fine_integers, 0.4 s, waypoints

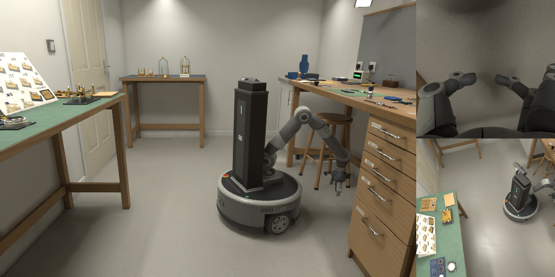R 476 -258 208, 0 0 -100, 65 76 0, 36, tips 0 -31 158, 30 124 157, 0 29 160, -30 124 158. Base. Camera -968 -1511 1130, 34 89 -30, 93 -36 0
47618,-25781,20769,10918,29431,30,3591,0,-3060,15756,3034,12436,15731,0,2862,15989,-3034,12354,15784,0,0,0

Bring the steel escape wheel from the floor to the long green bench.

49068,-29796,19285,17054,26321,-24,3521,0,-3034,15773,3034,12482,15767,0,2813,16013,-3034,12429,15625,10,0,-2
